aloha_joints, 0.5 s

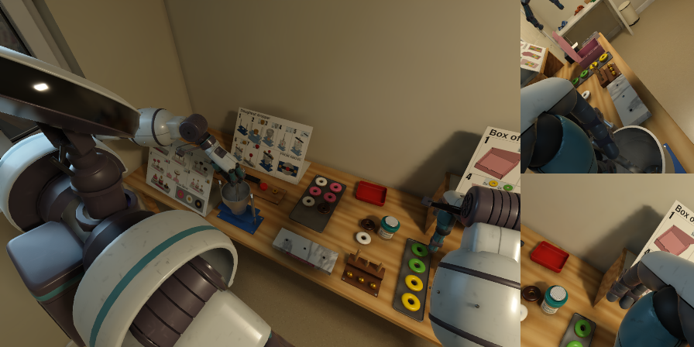R joints 23 61 12 113 63 -86 9, 585 -526 1158, 0 0 -100, 100 10 0, 107, tips 22 -6 153, 30 121 155, 6 123 154. L joints 57 67 -58 134 83 -54 -26, 450 141 1040, 12 -5 -99, -14 99 -7, 0, tips 19 -49 151, 31 -68 153, 6 -73 154. Torso joints 553. Base. Camera -7 -417 1775, 53 47 -70, 63 -78 -4
[0.987, 1.169, -1.004, 2.331, 1.449, -0.947, -0.446, 0.00, 0.019, -0.049, 0.151, 0.031, -0.068, 0.153, 0.006, -0.073, 0.154, 0.394, 1.068, 0.209, 1.965, 1.103, -1.501, 0.164, 0.90, 0.022, -0.006, 0.153, 0.030, 0.121, 0.155, 0.006, 0.123, 0.154, 0.553, 0.000, 0.000, 0.000]

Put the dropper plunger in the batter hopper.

[1.023, 1.199, -0.972, 2.358, 1.499, -0.974, -0.417, 0.28, 0.021, -0.034, 0.153, 0.028, -0.089, 0.155, 0.006, -0.086, 0.155, 0.508, 0.980, -0.005, 2.055, 1.100, -1.485, 0.120, 0.57, 0.022, 0.015, 0.153, 0.030, 0.101, 0.155, 0.006, 0.101, 0.154, 0.554, 0.000, 0.000, 0.000]
